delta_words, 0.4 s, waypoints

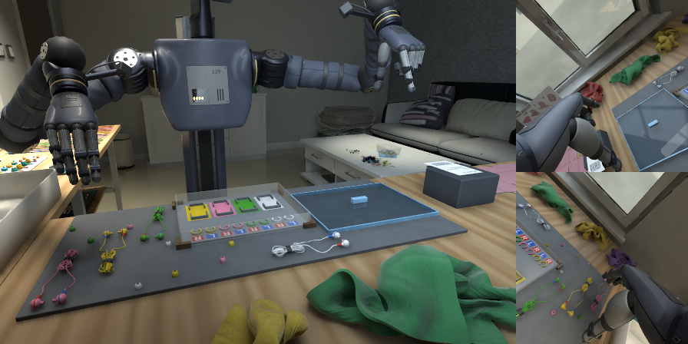R -308 162 552, 0 100 0, 46 0 -89, 96, tips 15 -12 123, 21 106 124, 4 102 125, -12 105 122, -28 104 102. L 314 36 755, 0 100 0, -30 0 96, 72, tips 15 12 123, 15 -106 124, 6 -44 74, -10 -40 66, -21 -39 61. Base. Camera 324, -1 30 95, 100 2 0

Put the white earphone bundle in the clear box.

R close 25t500500500i495500500m502441449r502435445l507435459 L right 0 close 1t500500500i500500500m500500500r500500500l500500500 B500500500
